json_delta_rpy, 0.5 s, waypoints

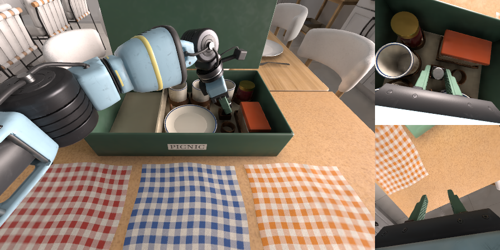R 466 -441 186, 1 0 -100, 96 -27 1, 50. L 626 -126 57, 0 -47 -88, -100 0 0, 35. Base. Head 0 48. Camera 242 0 390, 67 0 -74, 0 -100 0

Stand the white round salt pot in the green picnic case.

{"left": {"position": {"x": 0.2, "y": 0.2, "z": 45.4}}, "base": {"forward": 0.0, "left": -0.2, "turn_left": 0.0}}
